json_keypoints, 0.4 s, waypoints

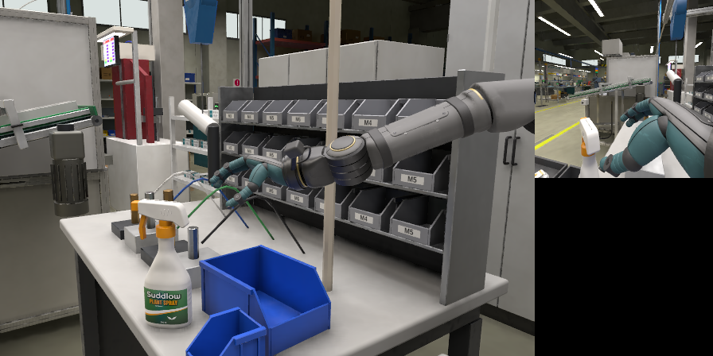R 473 -474 1091, 75 -33 -57, -12 -92 36, 59, tips 12 3 104, 18 75 106, 3 75 105. Camera 812 152 1237, -56 -81 -17, -83 56 0
{"arm": {"points": [382.8, -434.4, 1160.3, 477.7, -437.1, 1076.9, 468.1, -510.1, 1105.8], "thumb": [12.1, 3.3, 104.3], "index": [17.7, 74.7, 105.8], "middle": [3.4, 75.2, 105.3]}}

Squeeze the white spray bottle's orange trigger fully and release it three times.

{"arm": {"points": [415.3, -437.4, 1131.8, 522.3, -456.5, 1067.4, 491.3, -527.0, 1085.4], "thumb": [12.2, 3.0, 104.3], "index": [17.7, 74.9, 105.8], "middle": [3.5, 75.3, 105.4]}}
